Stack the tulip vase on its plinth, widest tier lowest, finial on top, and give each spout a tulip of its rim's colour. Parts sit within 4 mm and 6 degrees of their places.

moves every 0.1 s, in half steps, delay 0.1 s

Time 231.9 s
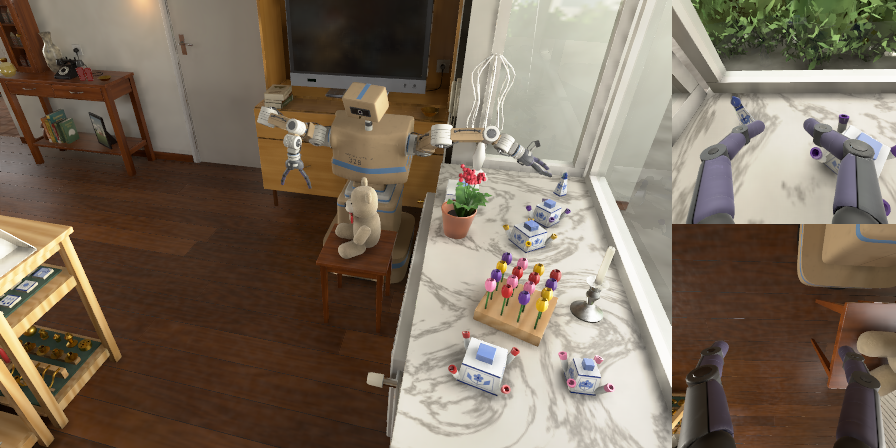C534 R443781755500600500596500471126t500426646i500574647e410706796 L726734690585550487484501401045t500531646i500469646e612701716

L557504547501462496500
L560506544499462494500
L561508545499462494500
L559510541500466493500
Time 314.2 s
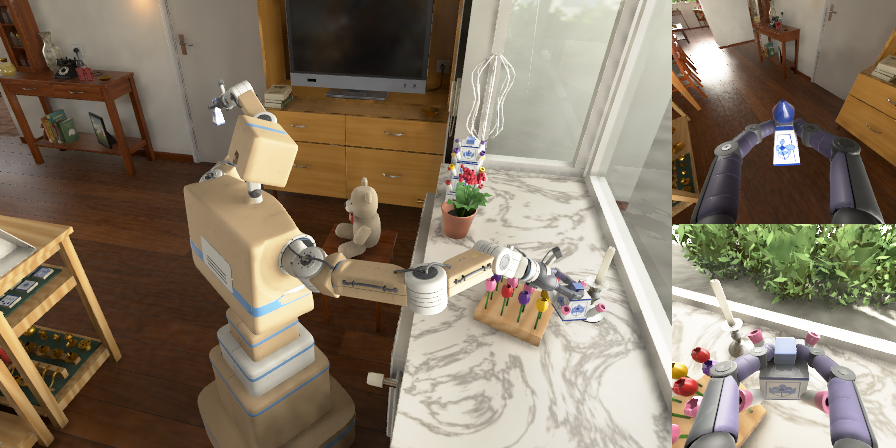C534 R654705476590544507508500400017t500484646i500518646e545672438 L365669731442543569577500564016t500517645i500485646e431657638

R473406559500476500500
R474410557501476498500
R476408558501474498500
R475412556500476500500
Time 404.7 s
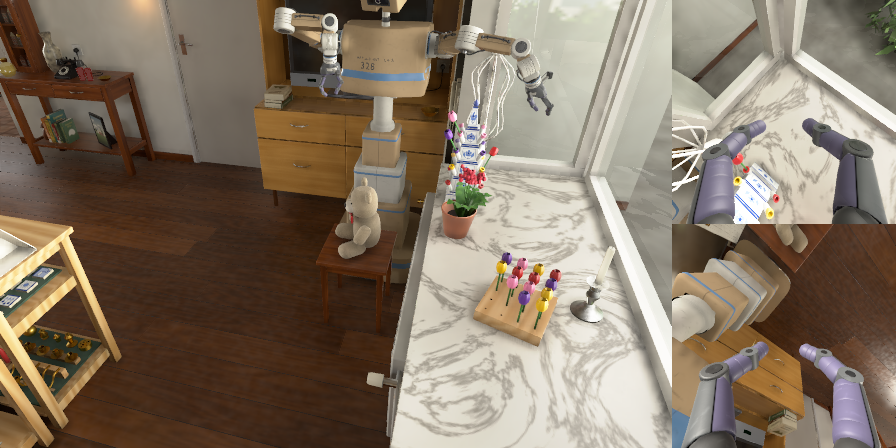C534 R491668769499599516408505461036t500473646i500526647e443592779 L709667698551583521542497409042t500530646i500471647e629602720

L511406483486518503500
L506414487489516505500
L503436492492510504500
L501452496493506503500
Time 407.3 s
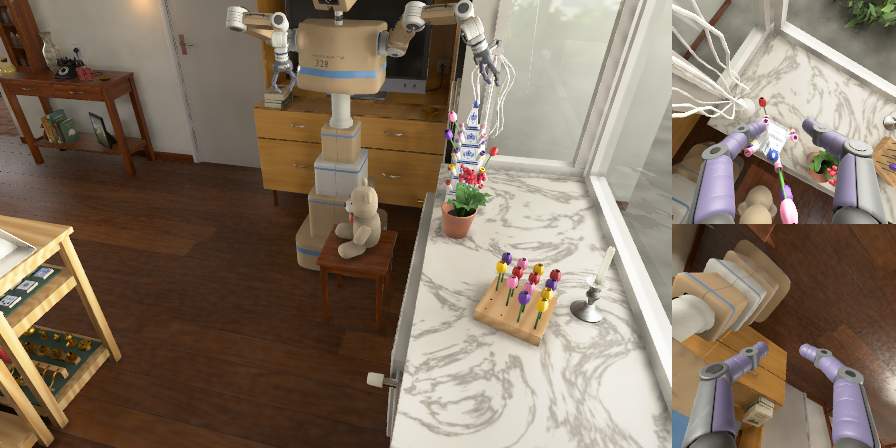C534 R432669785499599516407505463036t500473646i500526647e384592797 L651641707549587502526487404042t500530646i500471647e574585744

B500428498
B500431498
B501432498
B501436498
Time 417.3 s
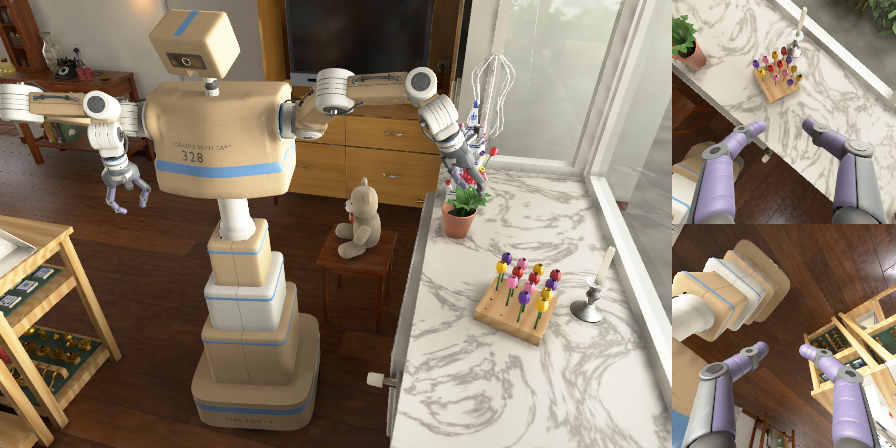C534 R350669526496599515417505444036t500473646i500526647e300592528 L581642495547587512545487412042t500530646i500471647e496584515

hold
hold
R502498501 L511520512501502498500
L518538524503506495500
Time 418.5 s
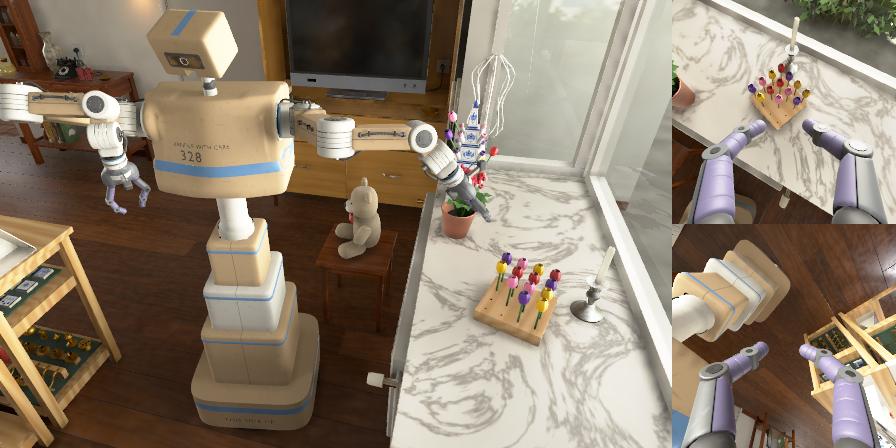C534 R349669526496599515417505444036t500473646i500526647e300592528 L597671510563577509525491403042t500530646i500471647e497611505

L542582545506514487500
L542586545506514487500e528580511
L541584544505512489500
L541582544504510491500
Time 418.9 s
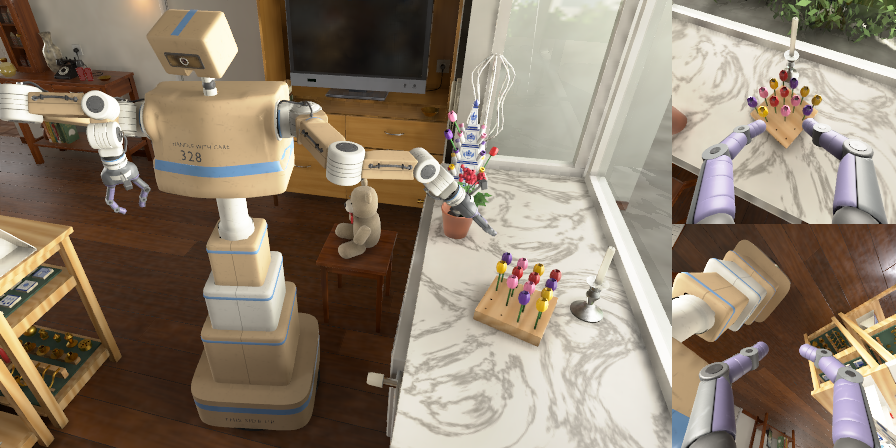C534 R349668526496599515417505444036t500473646i500526647e300592528 L606690519571570506513495401042t500530646i500471647e503628505

L542584542503508492500
L542582542503508495500
L540582541503506495500
L540580538501504496500
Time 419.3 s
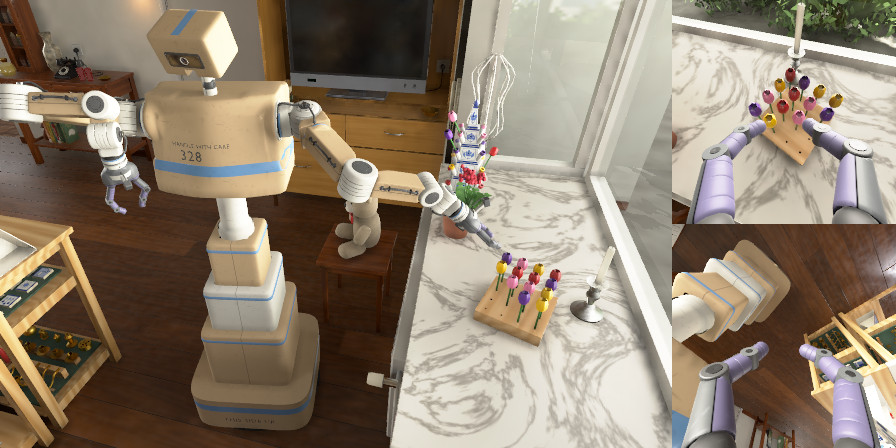C534 R349669526496599515417505444036t500473646i500526647e300592528 L616708528575566503506498400042t500530646i500471647e512644513

L535574535499502497500
L529562529499502497500
L520546518
L514532512
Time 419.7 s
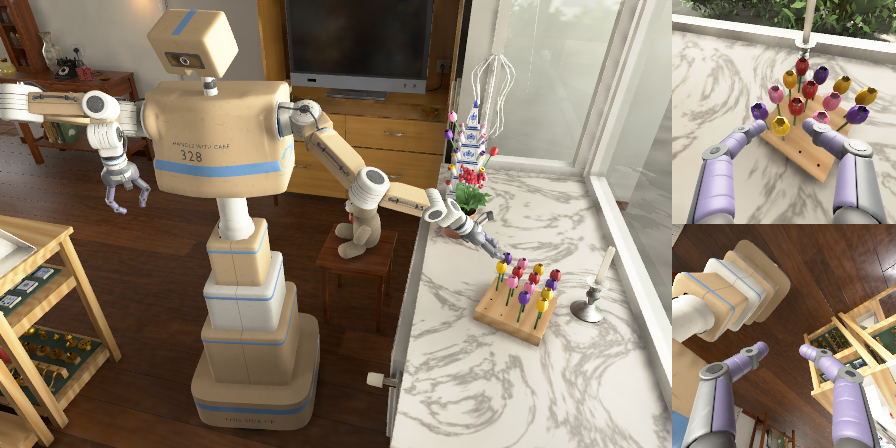C534 R349668526496599515417505444036t500473646i500526647e300592528 L624724535577564502504499400042t500530646i500471647e519656524

L507516507
L501506503500502500500
hold
hold
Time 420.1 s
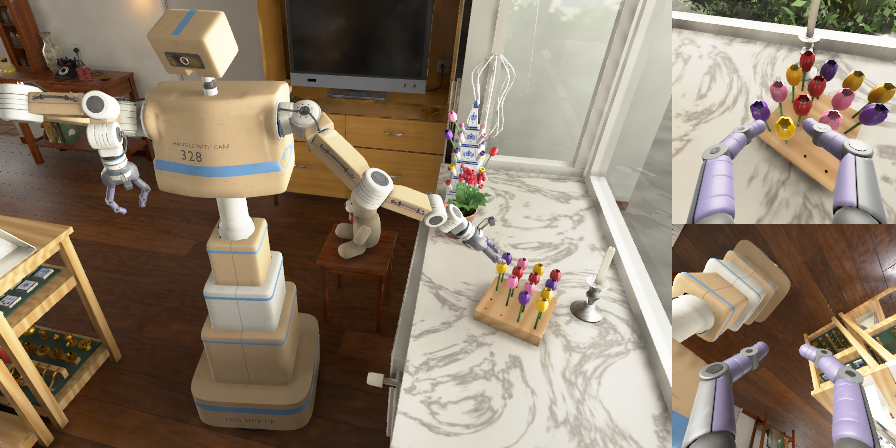C534 R349669526496599515417505444036t500473646i500526647e300592528 L626729537577564502503499400042t500530646i500471647e522659529

L499496502
hold
hold
hold
L503514502
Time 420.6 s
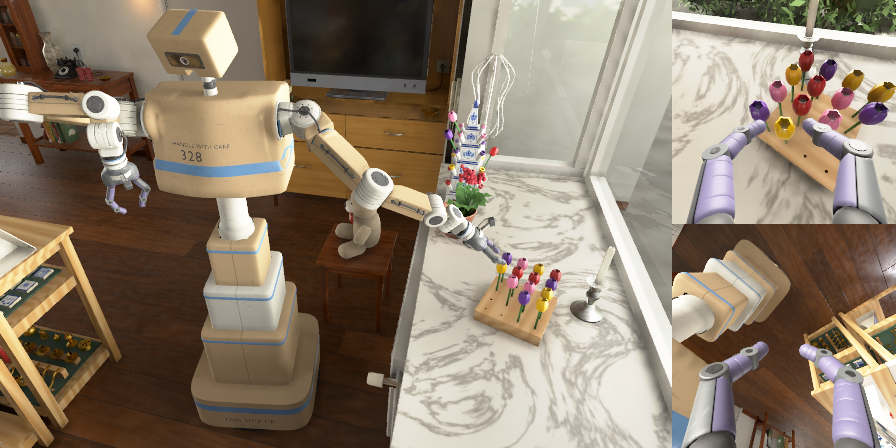C534 R349669526496599515417505444036t500473646i500526647e300592528 L626729537577564502503499400042t500530646i500471647e522659529

L511534502500498500500
L512538503e519530551
L509534504e519528555
L506530502e522520558
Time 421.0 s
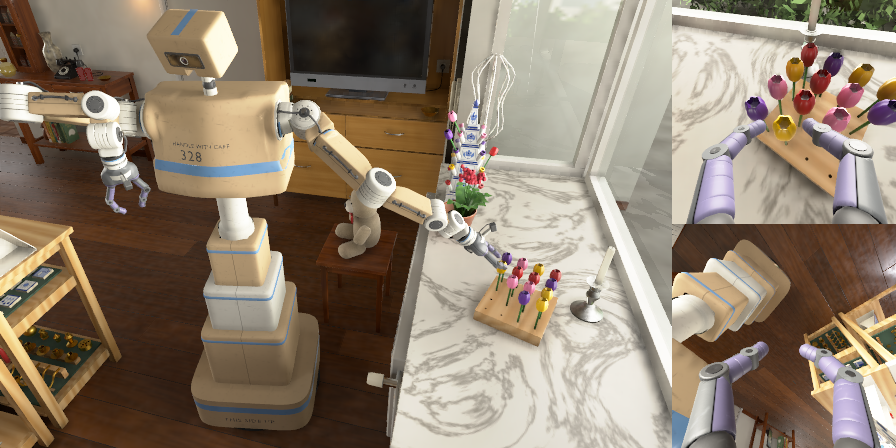C534 R349669526496599515417505444036t500473646i500526647e300592528 L628735537577564503504499400042t500530646i500471647e525663536

L505522503e529506562
L501512503e522500543
Le510498518
hold
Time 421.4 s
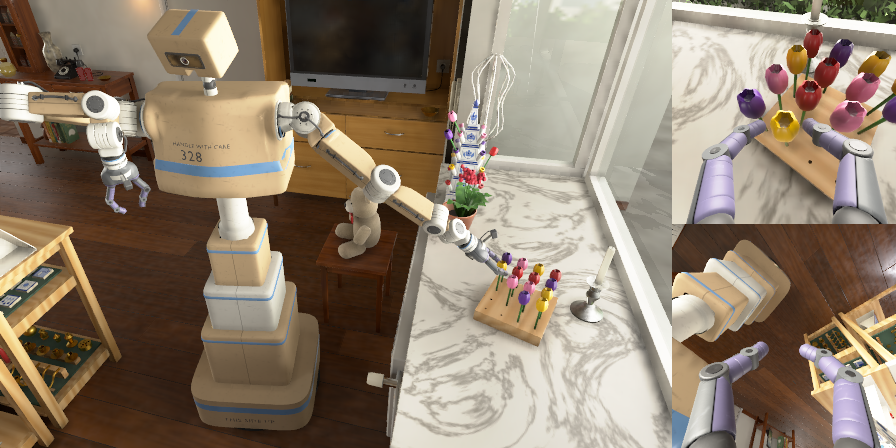C534 R349668526496599515417505444036t500473646i500526647e300592528 L630741537577564503504499400042t500530646i500471647e530665547

hold
Lt500496501i500505500
hold
Lt500496500i500505500
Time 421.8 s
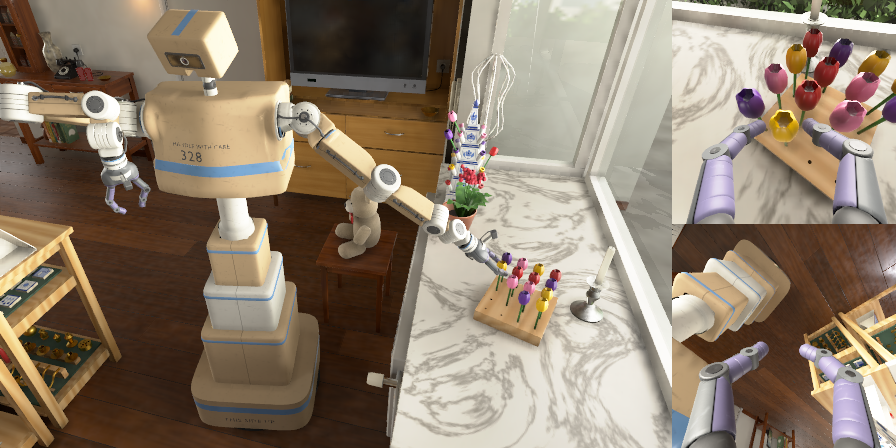C534 R349669526496599515417505444036t500473646i500526647e300592528 L630741537577564503504499400041t500529646i500471647e530665547

Lt500494500i500505500
Lt500494500i500505500
Lt500495500i500505500
Lt500498499i500503499
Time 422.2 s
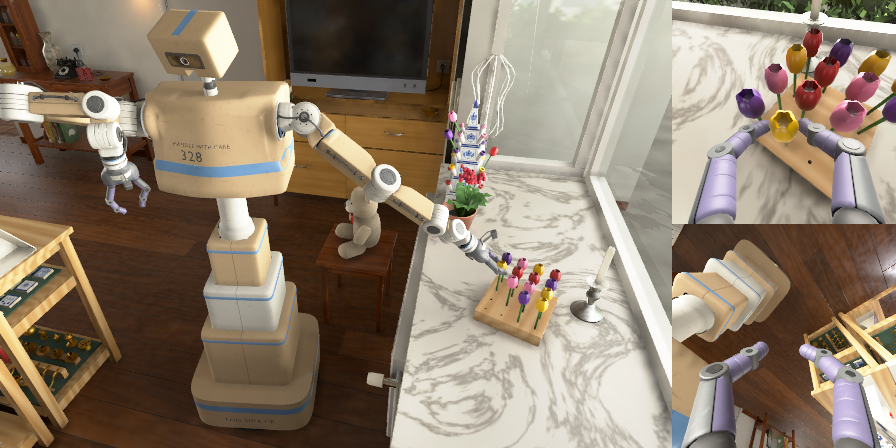C534 R349669526496599515417505444036t500473646i500526647e300592528 L630741537577564502504499400029t500523646i500477647e530665547

Lt500495498i500510497
Lt500490496i500515494
Lt500489496i500517494
Lt500488496
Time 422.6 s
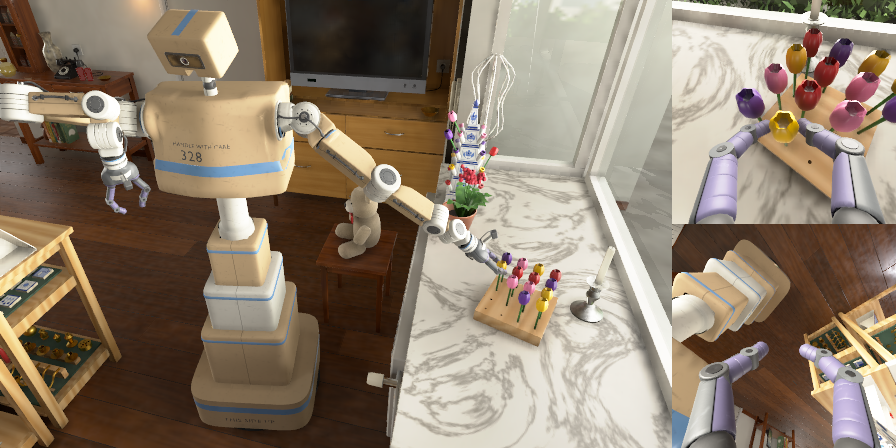C534 R349669526496599515417505444036t500473646i500526647e300592528 L630741537577564502504499400026t500522646i500479646e530665547

hold
hold
L496474502
L496452502
L496440502
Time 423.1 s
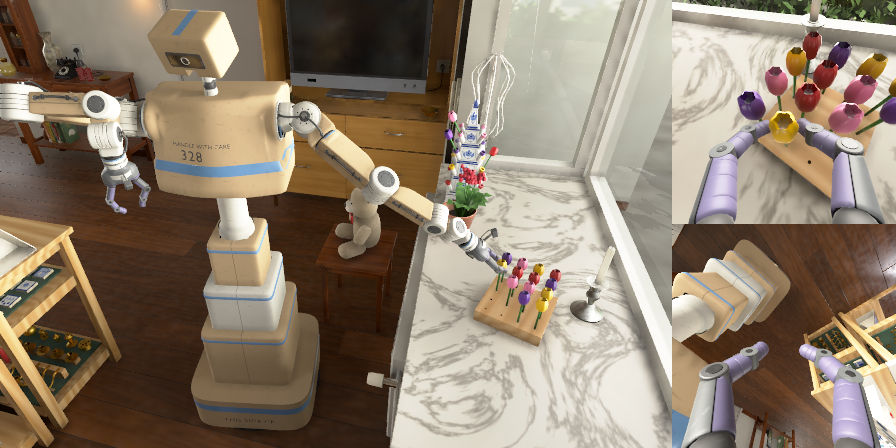C534 R349668526496599515417505444036t500473646i500526647e300592528 L630738537577564502504499400025t500521646i500479646e528666544

L494440501500498500500
L484440499499492502500
L474438492498484503500
L458430480497476505500e468448429
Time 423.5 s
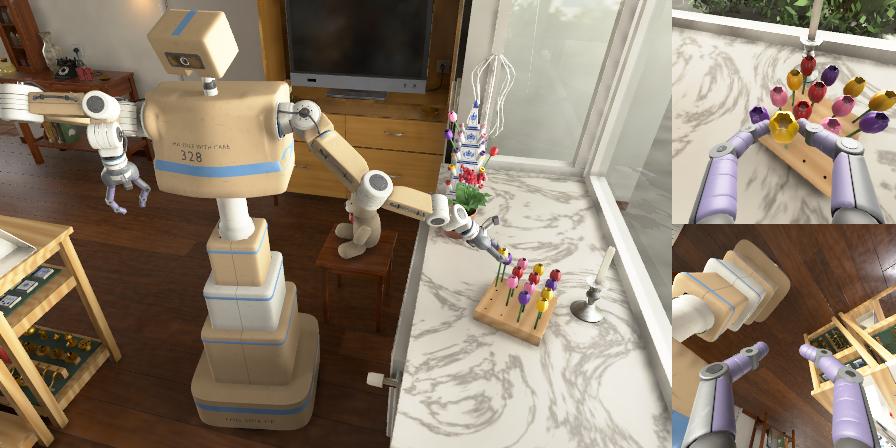C534 R349669526496599515417505444036t500473646i500526647e300592528 L628727536576565504507498400025t500521646i500479646e523662532

L444420468494472506500
L439416462491472506500
L439416455491472506500
L443418453492474504500
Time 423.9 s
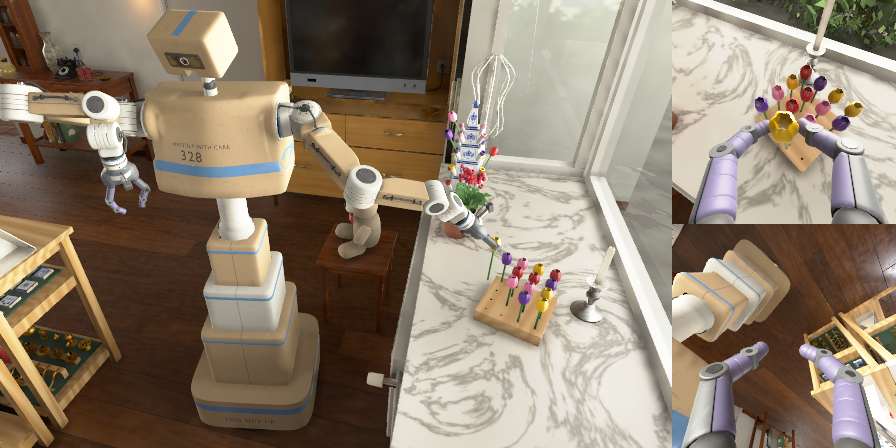C534 R349669526496599515417505444036t500473646i500526647e300592528 L617710529571568515526494404025t500521646i500479646e514650516

L443418448491476503500
L446418443490480501500
L449418440491484499500
L450420438491486499500
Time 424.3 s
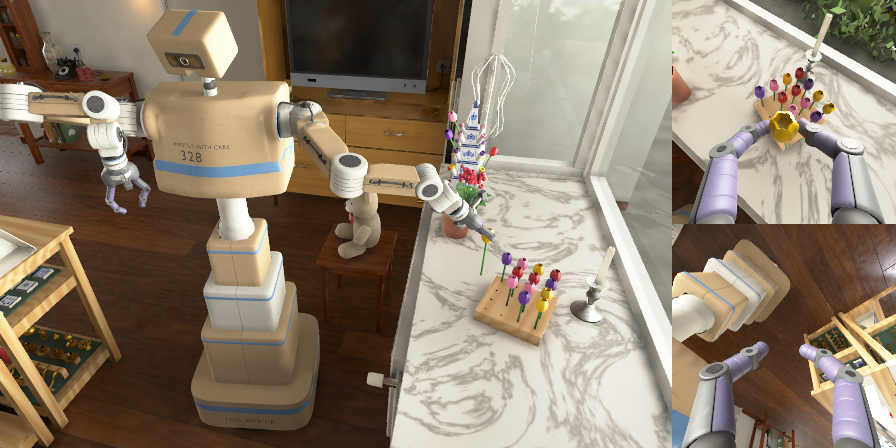C534 R349669526496599515417505444036t500473646i500526647e300592528 L605694517568571520540487409025t500521646i500479646e504636507

L449420435491488499500
L453420433489490498500
L456422433489492498500
L457422431489496498500
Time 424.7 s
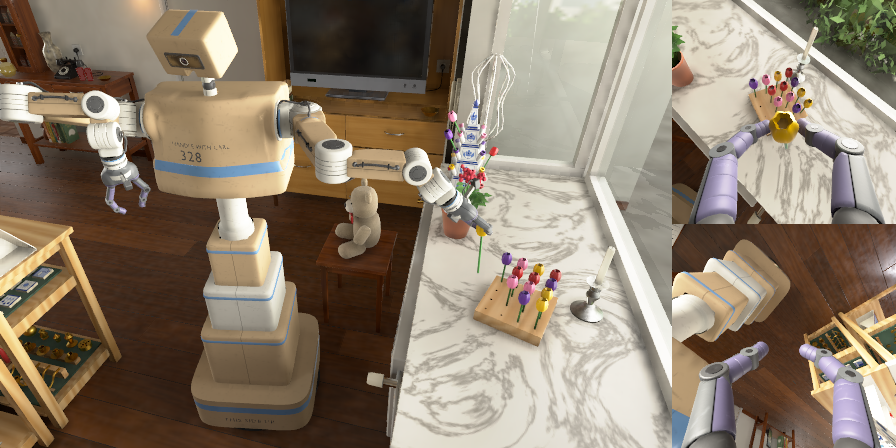C534 R349669526496599515417505444036t500473646i500526647e300592528 L595678503567571520547480414025t500521646i500479646e495623503

L458422429489498495500
L460422430489498495500
L459422428489500495500
L463424428489502495500
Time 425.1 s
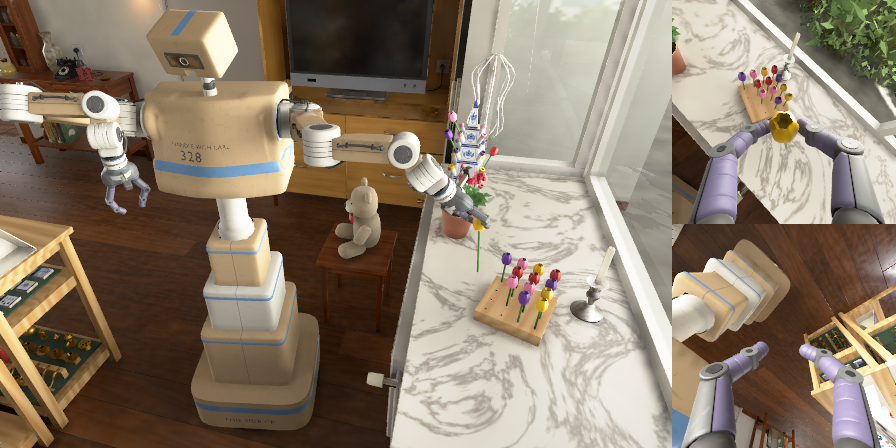C534 R349669526496599515417505444036t500473646i500526647e301592528 L587662487569571516548472417025t500521646i500479646e489612502

L463424425489502495500
L466428428489504495500
L467428426487506494500
L471434435489506495500
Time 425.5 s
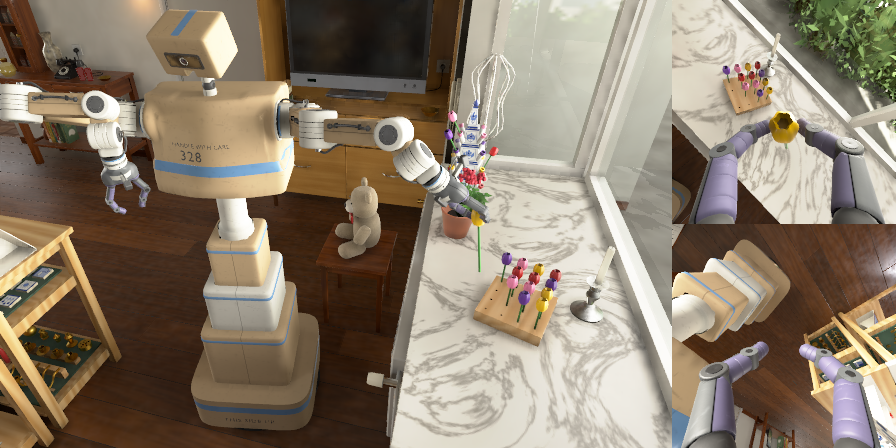C534 R349669526496599515417505444036t500473646i500526647e301592528 L580647471572569509545464418025t500521646i500479646e487603504

L474442445491506496500
L484460463492506497500
L489472476494504498500
L492480483496502499500
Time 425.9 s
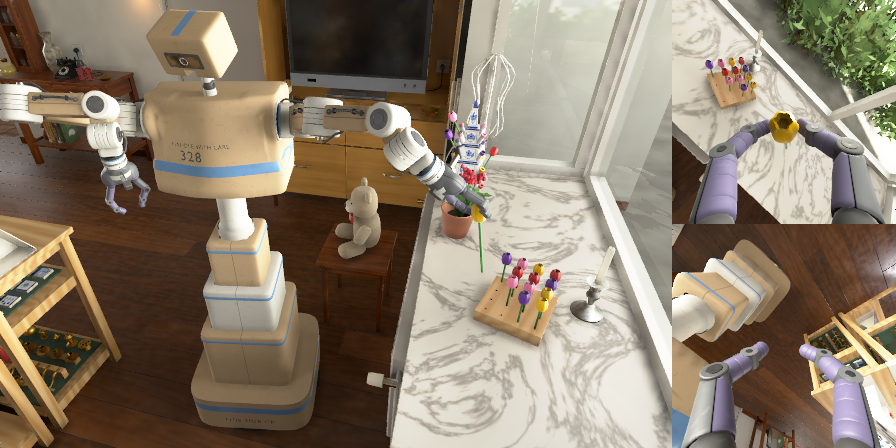C534 R349669526496599515417505444036t500473646i500526647e301592528 L576636460574568502541458419025t500521646i500479646e490597507

L492480483496504499500
L491480485497504498500
L490482486497502498500
L493486493
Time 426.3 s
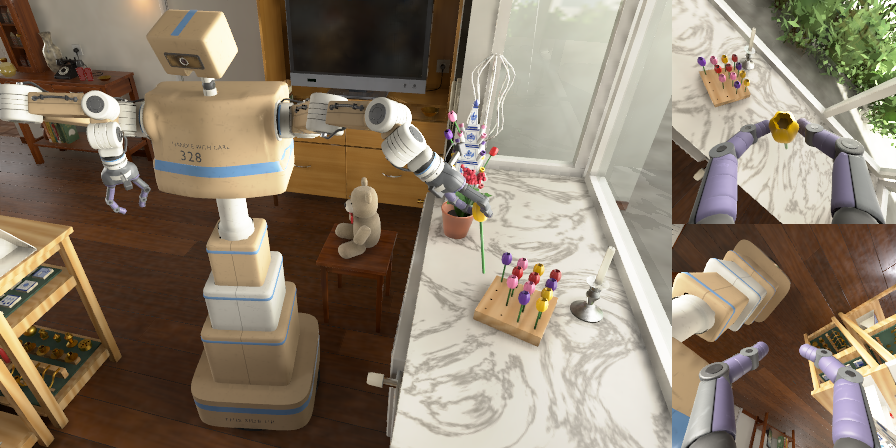C534 R349669526496599515417505444036t500473646i500526647e300592528 L574633455574567499539455419025t500521646i500479646e492596508

hold
hold
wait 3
L496498507
hold
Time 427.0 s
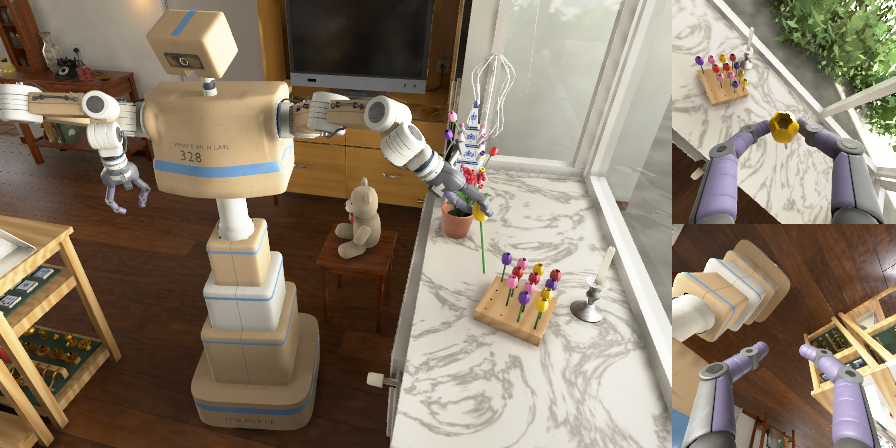C534 R349669526496599515417505444036t500473646i500526647e301592528 L574632454574567498539455420025t500521646i500479646e493595508

L496498507
hold
hold
hold
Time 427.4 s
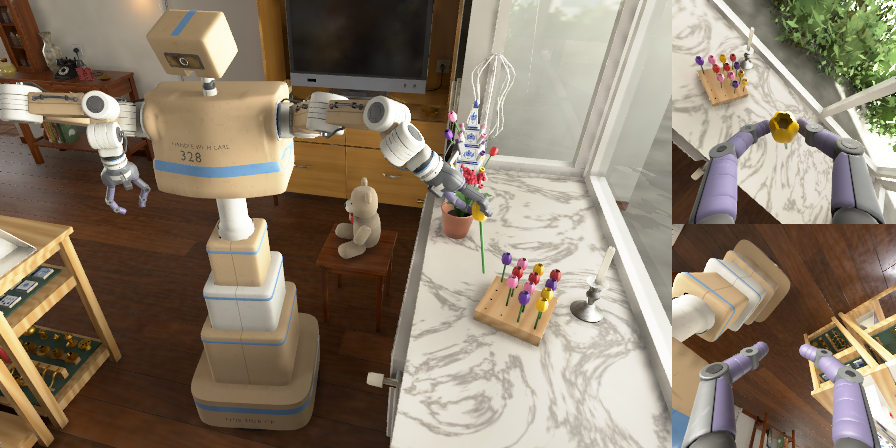C534 R349669526496599515417505444036t500473646i500526647e301592528 L574632454574567498539455420025t500521646i500479646e493595508

B497494496
B490484489
B483473482
B478465476
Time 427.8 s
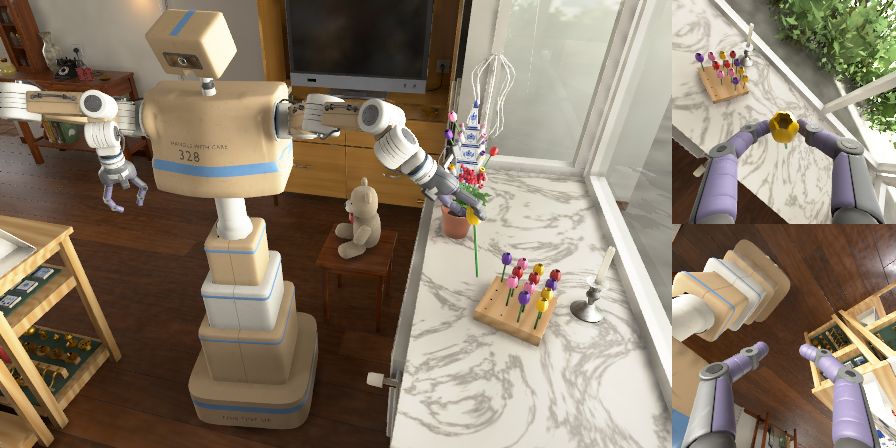C534 R345669530496599515416505446036t500473646i500526647e297592531 L568633453574567497537455419025t500521646i500479646e488595509

B472457470
B469452467
L502500508 B469452467
B469453467
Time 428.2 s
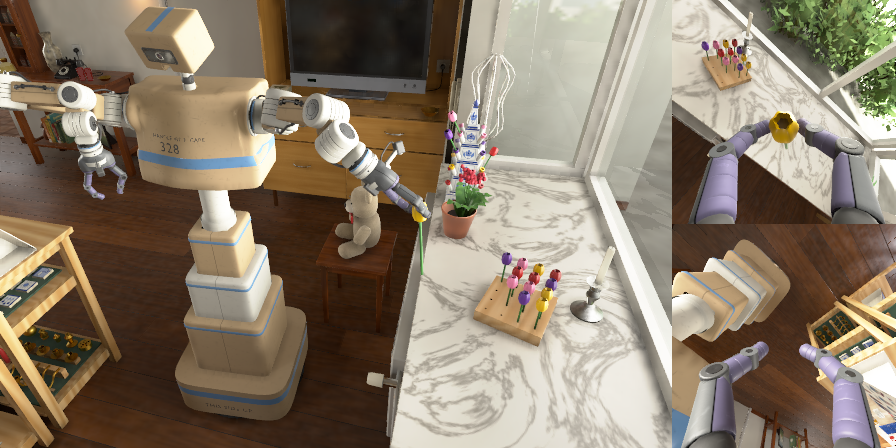C534 R322669549498599515412505453036t500473646i500526647e276592553 L538631454574567490530454416025t500521646i500479646e466595515

B471456469
B476462474
B482472480
B489482487
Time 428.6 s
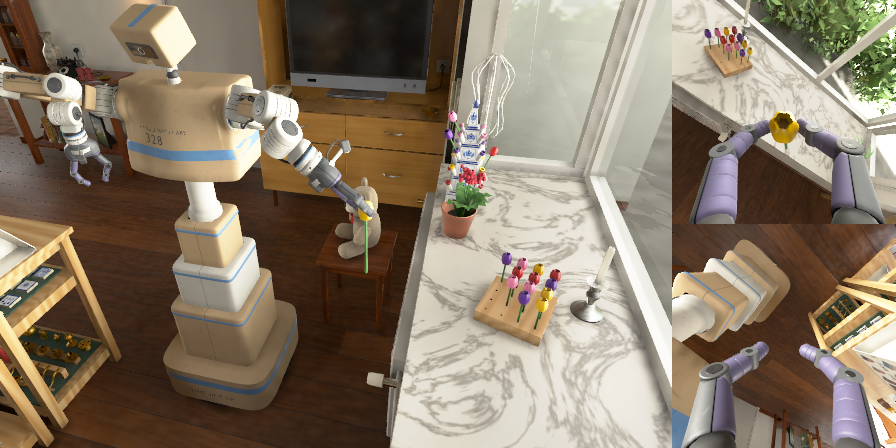C534 R303669569499599515408505461036t500473646i500526647e258592577 L510631456573567484523454414025t500521646i500479646e443595523

hold
hold
hold
hold
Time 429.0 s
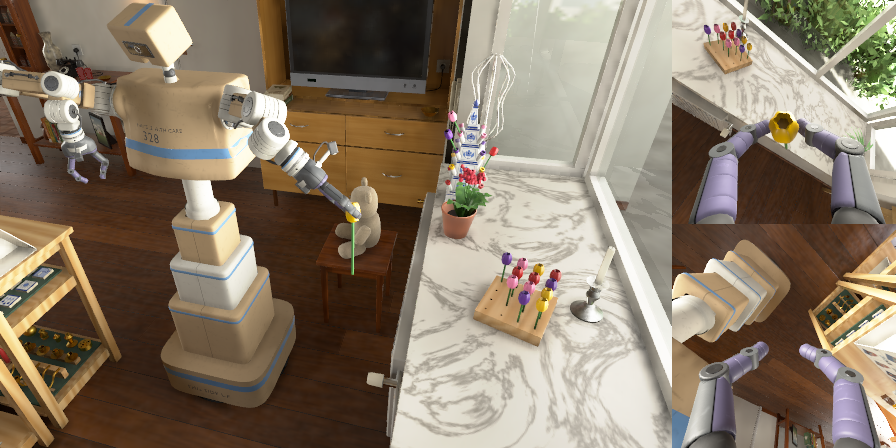C534 R301669572499599516408505462036t500473646i500526647e254592583 L506633456572567483522455413025t500521646i500479646e438596525

hold
hold
hold
hold
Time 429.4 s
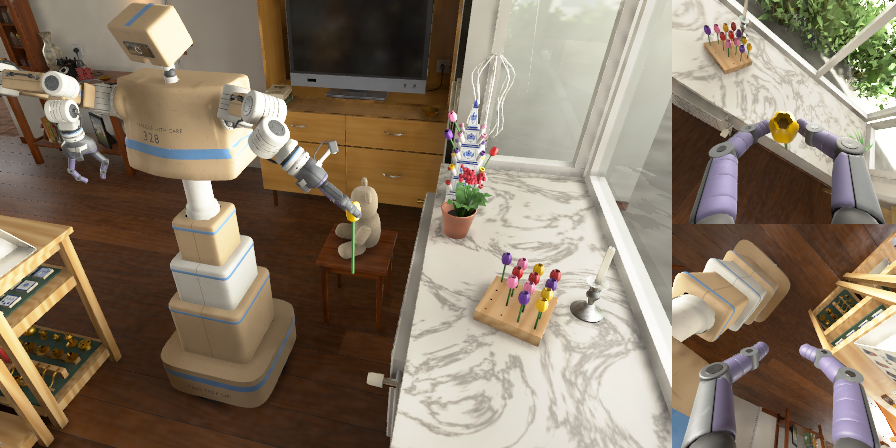C534 R301669572499599515408505462036t500473646i500526647e253592584 L506632456572567483521454414025t500521646i500479646e437595525

hold
hold
hold
B498500500
B495500500
